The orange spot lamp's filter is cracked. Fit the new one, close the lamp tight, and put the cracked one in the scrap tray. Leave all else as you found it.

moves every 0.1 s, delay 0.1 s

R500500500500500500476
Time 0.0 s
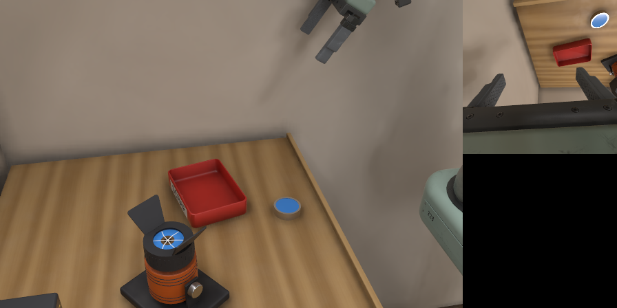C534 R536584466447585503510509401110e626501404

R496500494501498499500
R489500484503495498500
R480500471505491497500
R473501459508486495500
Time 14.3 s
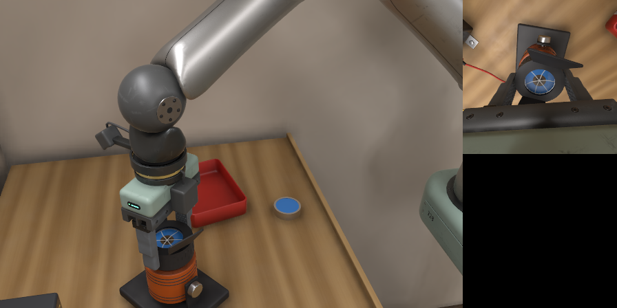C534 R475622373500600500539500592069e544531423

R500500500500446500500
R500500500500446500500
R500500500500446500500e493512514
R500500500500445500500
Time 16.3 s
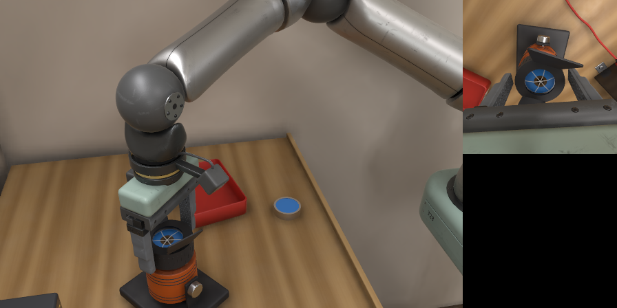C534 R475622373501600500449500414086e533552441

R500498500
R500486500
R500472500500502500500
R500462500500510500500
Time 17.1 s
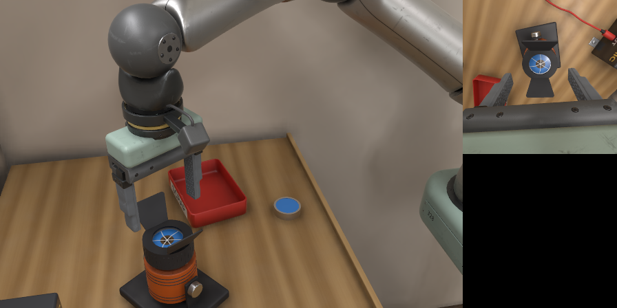C534 R475605373500600500419500441086e538543438

R500500500500552500500
R500500500500552500500
R500500500500552500500e507489490
R500500500500552500500
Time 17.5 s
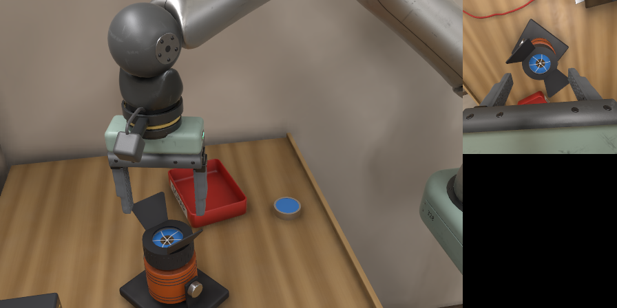C534 R475604373500600500401500517086e541536434

R500500500500551500500
R500500499500551500500e507489490
R500500500500552500500
R500500500500552500500
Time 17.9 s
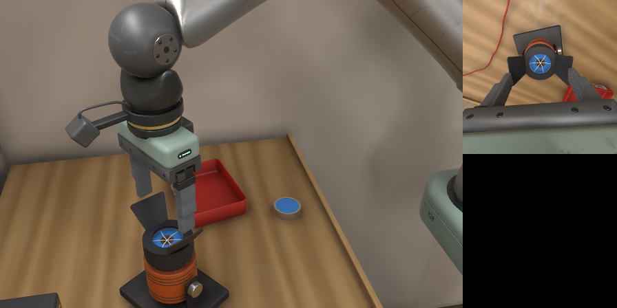C534 R475605373500600500442500582086e544531429

R501500500500552500500e507491489
R500500500499552500500
R499500500499552500500
R500499500500552500500
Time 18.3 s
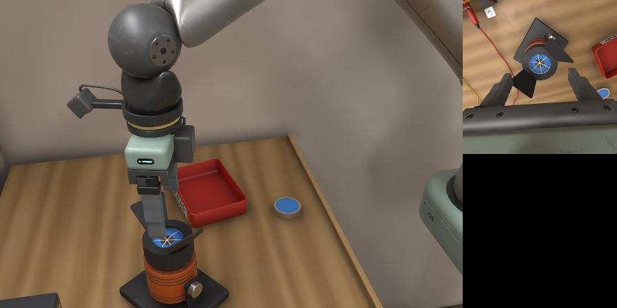C534 R475605373500600500518500598086e547527424

R500500500500552500500e505494489
R500500500500552500500
R500503500500550500500
R500515499500539500500
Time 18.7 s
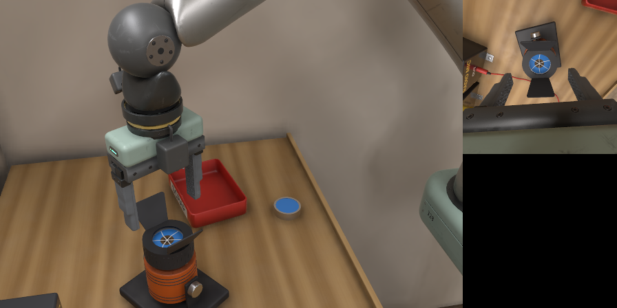C534 R475605373500600500583500556086e550524419

R500530500500527500500
R500535501500514500500e491509500
R501531500
R500521500
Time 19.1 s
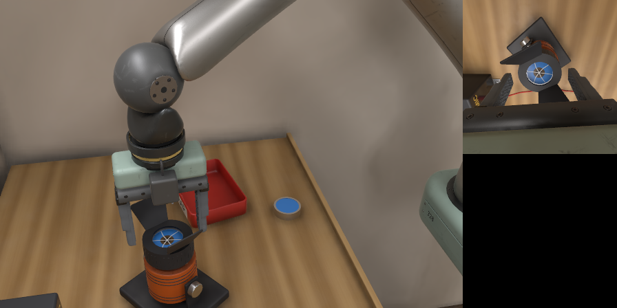C534 R475617373500600500597500525086e549525416

R500513500
hold
R500501500
hold
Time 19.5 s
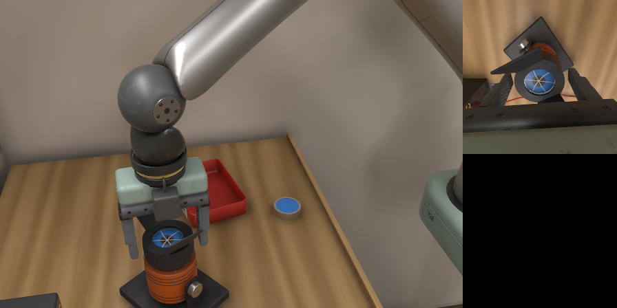C534 R475622373500600500597500525086e547527416

hold
R500500500500500500460
R500500500500500500460
R500500500500500500460
R500500500500500500490
R500500500500498500490
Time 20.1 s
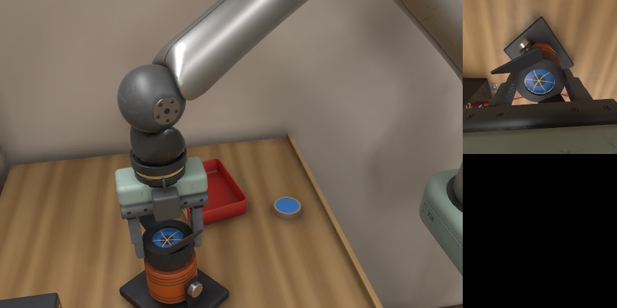C534 R475622373500600500597500525069e547527416

R500500500500488500490
R500500500500475500500
R500500500500461500500
R500500500500450500500e493508515
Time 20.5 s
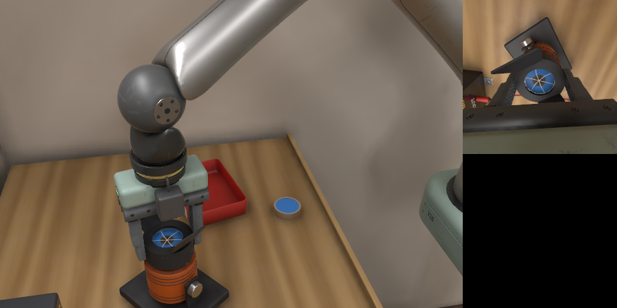C534 R475622373500600500590500543069e546528417

R500500500500446500500
R500500500500446500500
R500500500500446500500e492510515
R500500500500445500500
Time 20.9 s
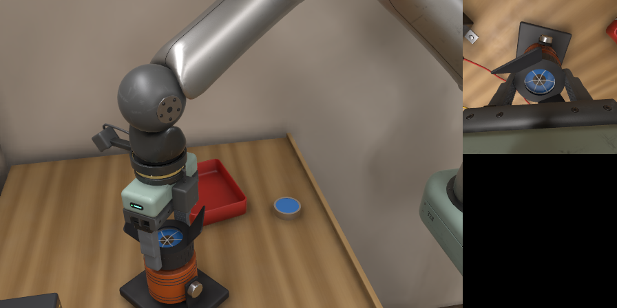C534 R475622373500600500533500594069e544531423

R500500500500445500500
R500500500500446500500e492513514
R500500500500446500500
R500500500500445500500
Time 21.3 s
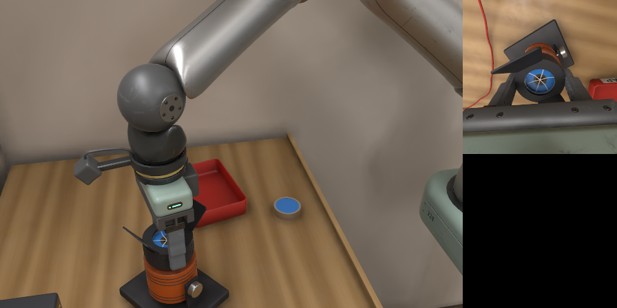C534 R475622373500600500452500588069e540536430

R500500500500445500500e493514512
R500500500500446500500
R500500500500446500500e493514511
R500500500500445500500
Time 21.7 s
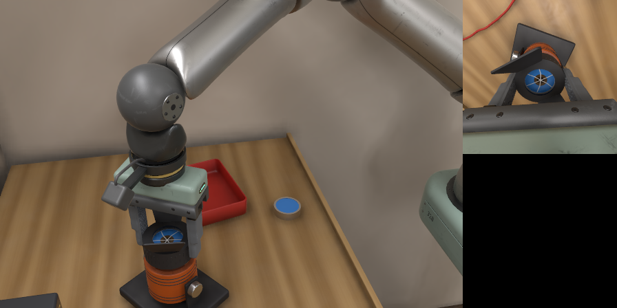C534 R475622373500600500403500523069e538542435

R500500500500446500500e493515510
R500500500500446500500
R500500500500445500500
R500500500500445500500e494516509
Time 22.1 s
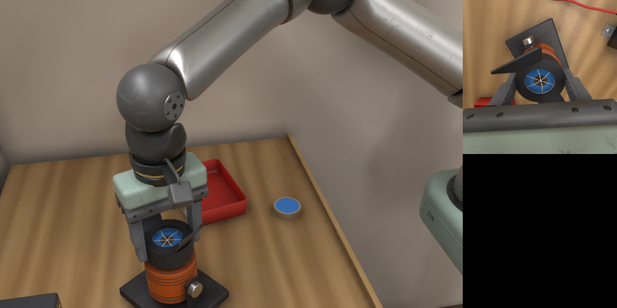C534 R475621373500600500417500444069e535548439

R500500500500446500500
R500500500500448500500
R500500500500456500500e496512505
R500500500500467500500
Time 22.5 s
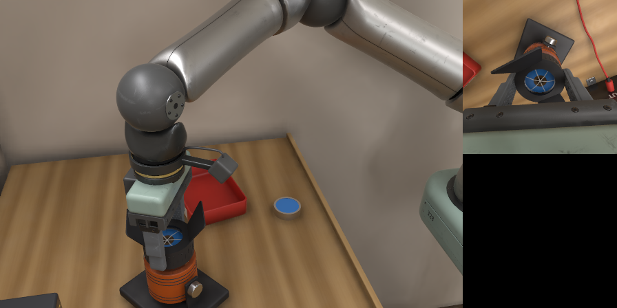C534 R475621373500600500485500401069e532554442

R500500500500482500500
hold
hold
R500500500500500500517
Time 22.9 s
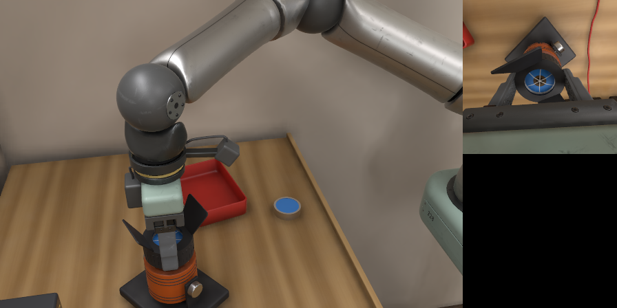C534 R475621373500600500516500401069e532557443

hold
hold
hold
R500498500
R500486500
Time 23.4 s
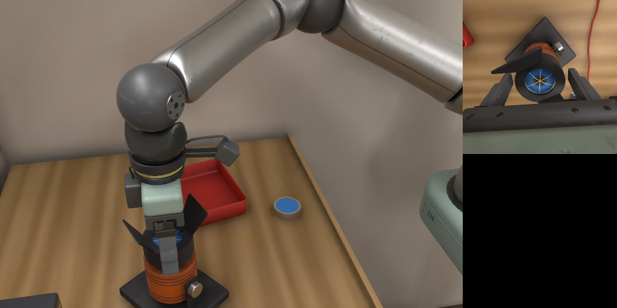C534 R475621373500600500516500401086e532557443

R500471500500501500500
R500461500500509500500e507484495
R500462499500521500500e508482494
R500476500500536500500e508482493
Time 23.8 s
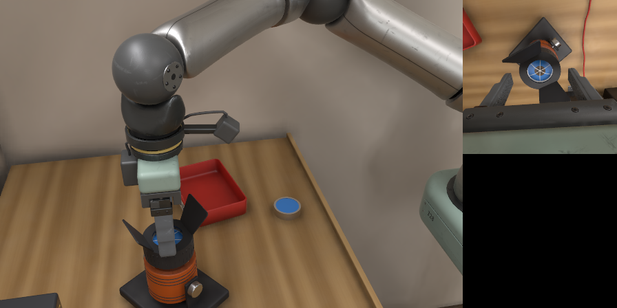C534 R475610373500600500511500401086e534552442

R500492500500547500500e507485494
R500500500500552500500e507487494
R500500500500553500500
R500500500500554500500
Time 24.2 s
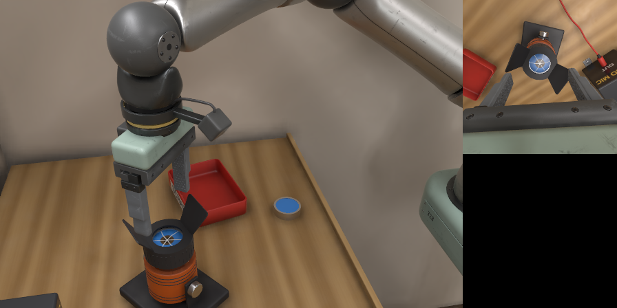C534 R475604373500600500448500415086e537545439

R500500500500554500500e507487493
R500500500500554500500
R500500500500553500500
R500499500500553500500e507487491
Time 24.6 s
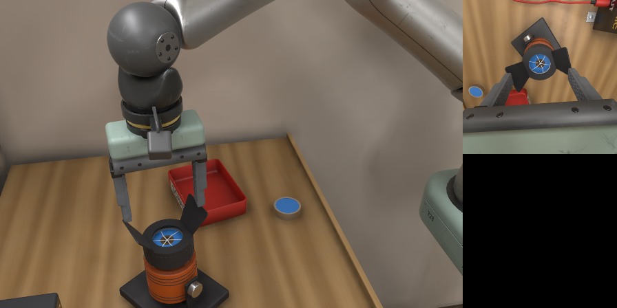C534 R475604373500600500402500481086e540538435

R500500500500554500500
R500501500500554500500
R501500500500553500500e508489490
R500499500500553500500
